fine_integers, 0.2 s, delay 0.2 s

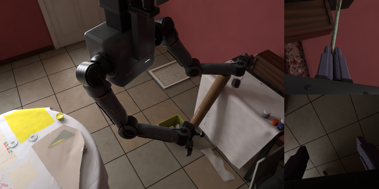R 387 59 80, -1 5 -100, 84 -55 -4, 94. L 387 814 297, -6 88 -48, -89 17 42, 6. Base. Camera 728 -645 1344, -48 49 -72, 74 67 -4
38696,5898,7993,-27168,-14674,-248,9400,38734,81385,29749,-12653,19764,12213,629,0,0,0

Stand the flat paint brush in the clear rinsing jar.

38716,5878,6091,-27165,-14679,-249,9400,38728,81381,27837,-12648,19753,12219,295,-10,-20,-1
